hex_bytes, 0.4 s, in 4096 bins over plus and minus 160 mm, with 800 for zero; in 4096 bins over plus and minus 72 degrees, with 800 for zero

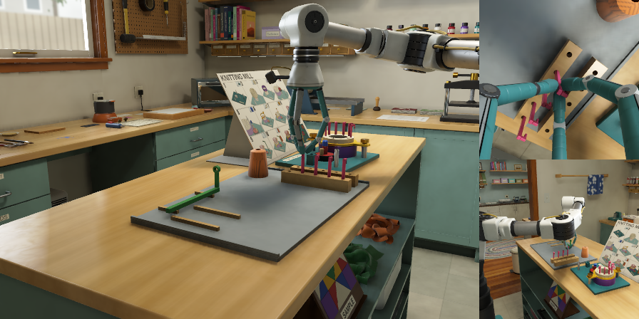R 153 215 1033, 0 100 0, 46 0 89, 3, tips 0 -8 199, 8 4 199, -6 4 199. Camera 311, 0 23 97, 100 1 0

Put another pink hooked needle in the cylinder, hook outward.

7D5B5B5B67FE7ECAE0FFF800800800800800800800800800
